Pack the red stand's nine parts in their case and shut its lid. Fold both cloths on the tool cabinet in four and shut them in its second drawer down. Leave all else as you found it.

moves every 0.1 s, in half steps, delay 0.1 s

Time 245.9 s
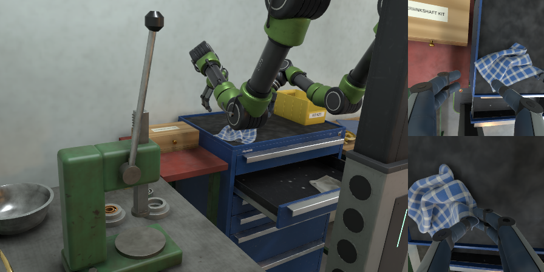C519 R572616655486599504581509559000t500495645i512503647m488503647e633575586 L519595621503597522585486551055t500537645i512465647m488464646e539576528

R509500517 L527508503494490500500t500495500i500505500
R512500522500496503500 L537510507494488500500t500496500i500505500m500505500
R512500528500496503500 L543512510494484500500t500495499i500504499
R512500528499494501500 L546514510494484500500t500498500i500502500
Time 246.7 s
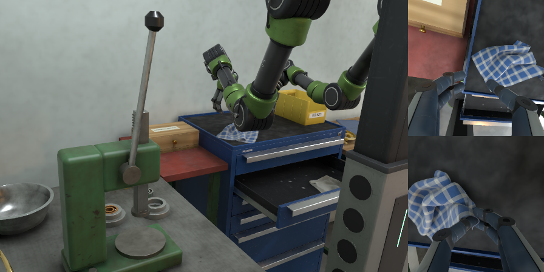C519 R575617662483598503578512562000t500495645i512503647m488503647e633572592 L530598623500599516577490563037t500527645i512473646m488473646e544577528

R514500529499494501500 L546514510494482500500t500501500
R514500529 L546514510494484500500
R512502528500494503500 L546514510493484499500
R512500528500494503500 L544514508492484500500
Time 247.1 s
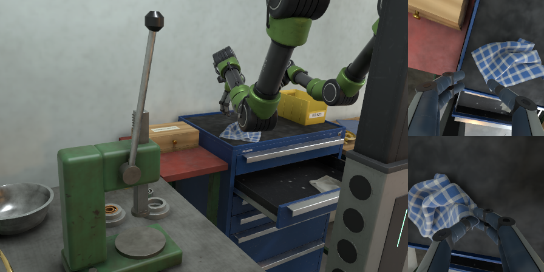C519 R577617667482598502576513564000t500495645i512503647m488503647e632569597 L537601625499599512571493570040t500529646i512472647m488472647e547577528

R512502528500494503500 L544514508492484500500
R512500528500494503500 L544514508493484499500
R511500524 L537510507494486500500
R508500518 L530508506497488500500
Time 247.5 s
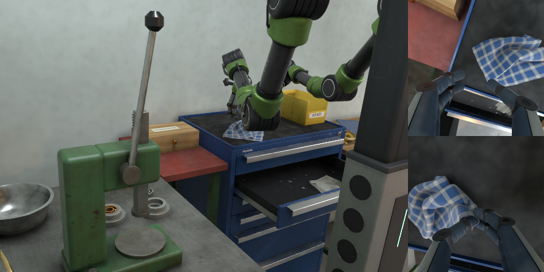C519 R579618672480598501573514566000t500495645i512503647m488503647e632566602 L544604627498600507564496576040t500529646i512472647m488472647e550577529

R506498511500498500500 L520504502497492500500
hold
hold
R500498497
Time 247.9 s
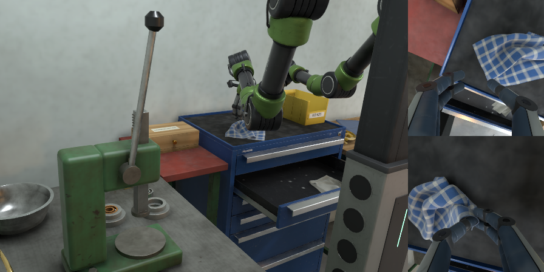C519 R580618675480598500572515567000t500495645i512503647m488503647e632564604 L548605627497600504560498580040t500529646i512472647m488472647e551577529

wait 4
R498498496
hold
hold
L509502503500496500500
L520508508499494499500
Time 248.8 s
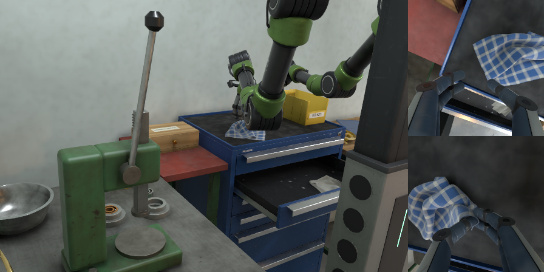C519 R580618675480598500572515568000t500495645i512503647m488503647e632564604 L548605627497600504560498580040t500529646i512472647m488472647e551577529

L537514518497488497500
L550520525497484497500
L561524529496480496500
L565530530496480496500
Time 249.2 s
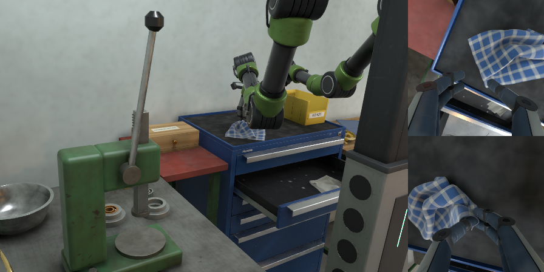C519 R580618675480598500572515568000t500495645i512503647m488503647e632564604 L554607631498600503554499584040t500529646i512472647m488472647e553576531

L562534530497480497500
L559536527497480497500
L553540525497480500500
L547544519497482500500
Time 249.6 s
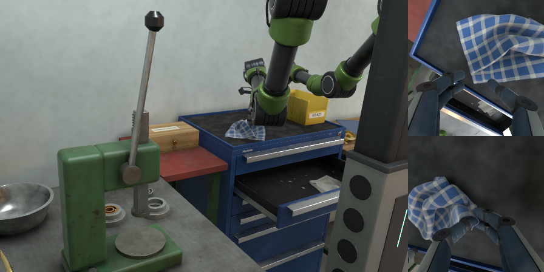C519 R580618675480598500572515568000t500495645i512503647m488503647e632564604 L563613636500600500545500590040t500529646i512472647m488472647e556574535

L539540517499484501500
L530532512500488500500
L519520506500492500500
R498496496
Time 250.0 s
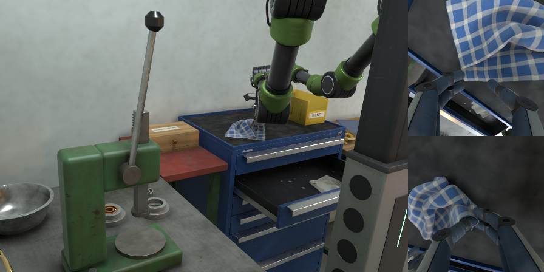C519 R580618675480598500572515568000t500495645i512503647m488503647e632564604 L570619639499600498537502593040t500529646i512472647m488472647e559573537

L504504498
hold
hold
hold
hold
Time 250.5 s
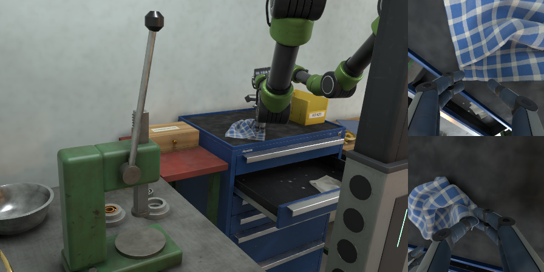C519 R580618675480598500572515568000t500495645i512503647m488503647e632564604 L571620639500600498536502593040t500529646i512472647m488472647e560573537

hold
L498498496
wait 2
R498500496500500503500 L498502496500498500500
R500504494497500506500 L498506496500496500500
R500510492495500509500 L501514496500494500500
R500512489493500510500 L501518496500492500500
